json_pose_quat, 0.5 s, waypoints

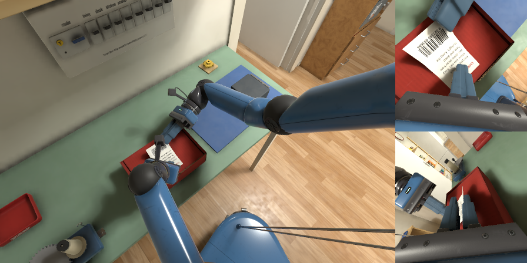R 544 -103 118, 5 97 -25, 80 -19 -57, 12. L 476 -47 90, 19 -47 -86, -93 -37 0, 0. Base. Camera 250 114 770, 30 -41 -86, -80 -60 1
{"right": {"position": [0.544, -0.103, 0.118], "rotation": [0.538, -0.713, -0.341, -0.291], "gripper": 0.012}, "left": {"position": [0.476, -0.047, 0.090], "rotation": [0.147, 0.800, -0.539, 0.216], "gripper": 0.000}, "base": [0.000, 0.000, 0.000]}

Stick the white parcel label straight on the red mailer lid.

{"right": {"position": [0.552, -0.128, 0.137], "rotation": [0.497, -0.744, -0.335, -0.295]}, "left": {"position": [0.478, -0.047, 0.098], "rotation": [0.147, 0.801, -0.539, 0.214]}}
